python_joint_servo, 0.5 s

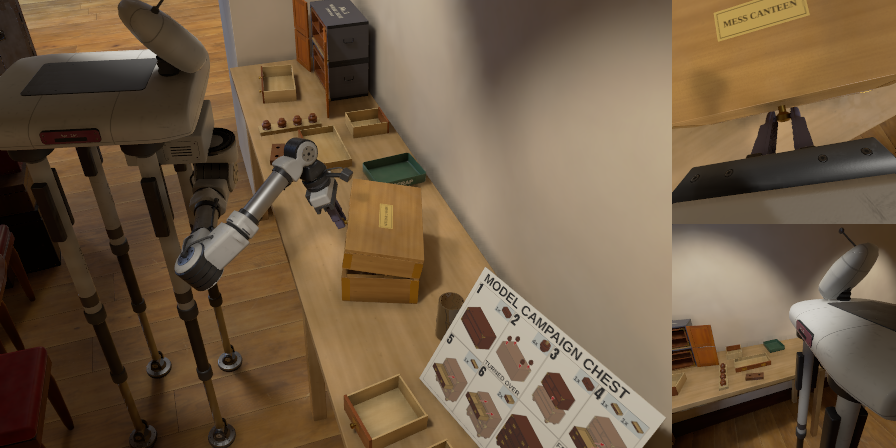R joints 95 83 -57 137 -89 101 46, 573 -177 144, 41 -6 -91, -14 -99 1, 20. Torso joints 535. Base. Camera 528 -1423 1115, 2 79 -62, 100 -5 -3
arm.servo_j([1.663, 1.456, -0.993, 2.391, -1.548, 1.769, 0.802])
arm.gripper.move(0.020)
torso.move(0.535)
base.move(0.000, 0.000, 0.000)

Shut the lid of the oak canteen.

arm.servo_j([1.678, 1.436, -1.033, 2.418, -1.575, 1.763, 0.795])
arm.gripper.move(0.000)
